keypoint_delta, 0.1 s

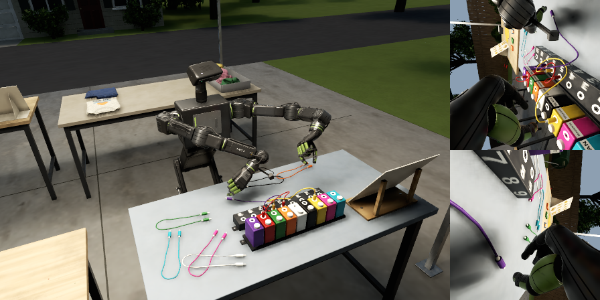R -8 882 1170, -68 71 19, -28 -1 -96, 13, tips 15 27 125, 15 67 125, 6 44 74, -10 40 66, -22 39 60. L 351 716 1154, 14 70 -70, 98 0 19, 13, tips 16 -27 124, 15 -67 125, 6 -43 74, -10 -40 66, -21 -39 59. Base. Camera 935, -2 49 87, 100 4 0

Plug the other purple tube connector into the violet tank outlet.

R500500500498500495500500504i500500500m500500500r500500499l500500500 L500500500496500499504500501t500500500i500500500m500500500r500500500l500500500 B500500500
